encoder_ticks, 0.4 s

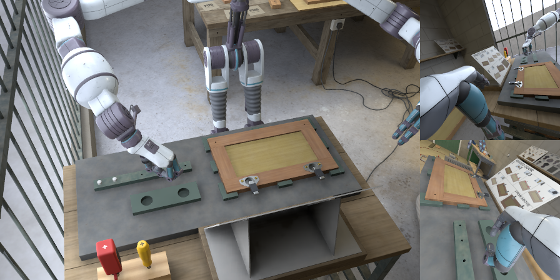R joints 84 78 -92 96 115 -42 -48, 613 -461 94, 1 3 -100, 64 77 3, 9, tips 25 37 133, 26 80 136, 9 54 93. L joints 52 53 -33 83 111 -68 -43, 712 318 192, -4 -42 -91, -55 76 -33, 119, tips 21 14 152, 30 -130 154, 6 -130 154. Torso joints 555. Base. Camera 1407 -522 1078, -67 18 -72, 26 96 0
3004,2935,996,3138,3353,1565,1496,9,25,37,133,26,80,136,9,54,93,2645,2652,1667,2992,3311,1276,1556,119,21,14,152,30,-130,154,6,-130,154,555,0,0,2048

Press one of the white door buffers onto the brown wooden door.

2975,3017,1011,3131,3344,1588,1542,10,25,37,133,26,80,136,9,54,93,2645,2652,1667,2991,3311,1275,1556,119,21,13,152,30,-130,154,6,-130,154,555,0,0,2048
